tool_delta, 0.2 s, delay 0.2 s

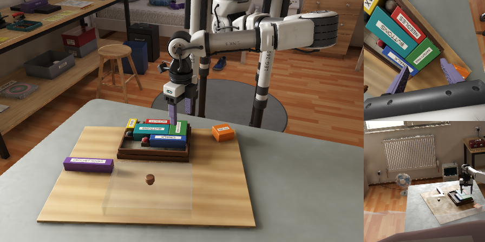R 1 503 778, 1 100 -1, 57 0 82, 71. Base. Camera 613, 0 56 83, 100 -1 0

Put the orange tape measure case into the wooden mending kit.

R441546512501500536500
